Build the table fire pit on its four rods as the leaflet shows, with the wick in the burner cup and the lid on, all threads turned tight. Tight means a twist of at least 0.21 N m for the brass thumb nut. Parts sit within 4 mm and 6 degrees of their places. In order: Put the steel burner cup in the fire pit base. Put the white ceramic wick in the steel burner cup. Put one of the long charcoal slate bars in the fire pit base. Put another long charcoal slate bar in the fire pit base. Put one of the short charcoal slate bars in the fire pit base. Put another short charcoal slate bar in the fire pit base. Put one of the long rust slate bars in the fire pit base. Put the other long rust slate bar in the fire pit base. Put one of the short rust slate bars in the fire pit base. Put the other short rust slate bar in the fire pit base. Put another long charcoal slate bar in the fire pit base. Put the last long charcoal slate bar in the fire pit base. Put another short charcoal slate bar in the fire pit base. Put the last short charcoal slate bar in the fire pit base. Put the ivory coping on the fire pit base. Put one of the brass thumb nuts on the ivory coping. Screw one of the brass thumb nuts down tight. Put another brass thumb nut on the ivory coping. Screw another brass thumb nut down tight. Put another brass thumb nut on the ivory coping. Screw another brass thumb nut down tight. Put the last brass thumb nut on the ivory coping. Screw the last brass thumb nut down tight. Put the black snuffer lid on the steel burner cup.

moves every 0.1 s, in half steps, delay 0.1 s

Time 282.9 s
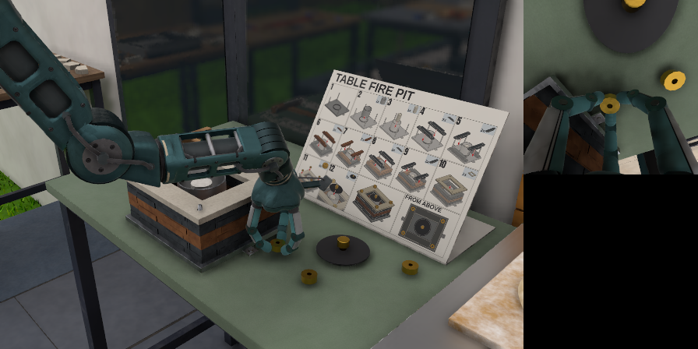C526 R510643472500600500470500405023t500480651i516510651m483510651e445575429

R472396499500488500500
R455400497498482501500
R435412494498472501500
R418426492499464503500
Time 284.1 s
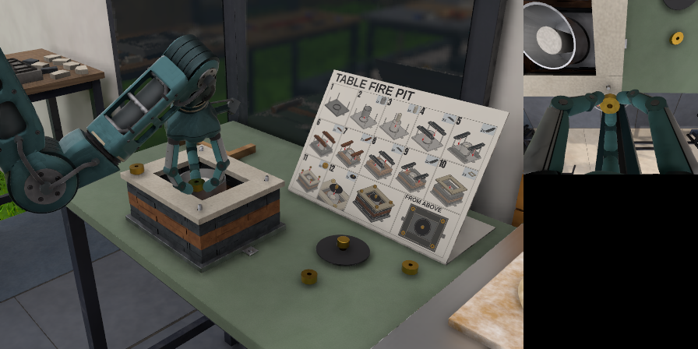C526 R473609466501600500525500403023t500480651i516510651m483510651e426582422

hold
hold
R505508504
R509518509
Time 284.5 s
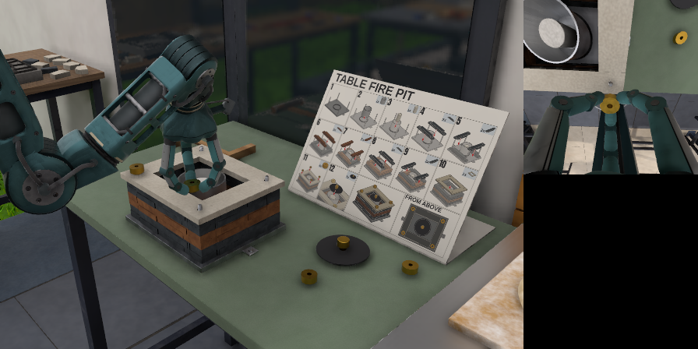C526 R472609466500600500527500404023t500480651i516510651m483510651e426582422

R510522510
R508522510
R506520506t500517491i480488488m520487487
R502520504i480488488m520487487
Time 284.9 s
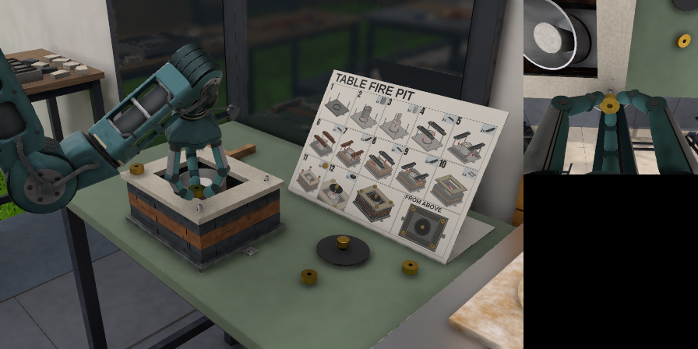C526 R474613468500600500527500404023t500480651i516510651m483510651e426582423

R501518502i480488488m520487488
R500516500i480488488m520487488
R500512500t500516492i480488488m520487488
R500512500i480488488m520487488
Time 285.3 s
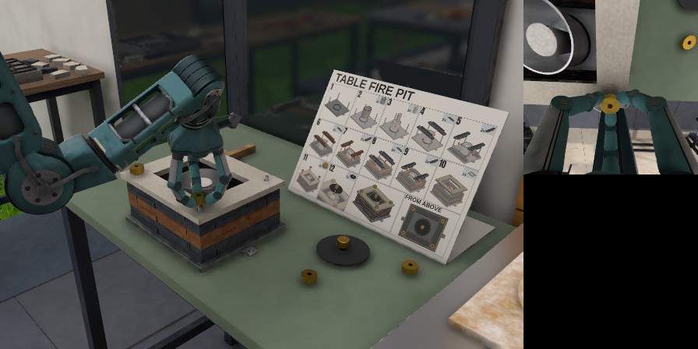C526 R474617468500600500527500404022t500480651i517510651m483510651e425583422

Ri480488488m520487488
R500504500i480488488m520487488
Rm521487487
Rm521487487
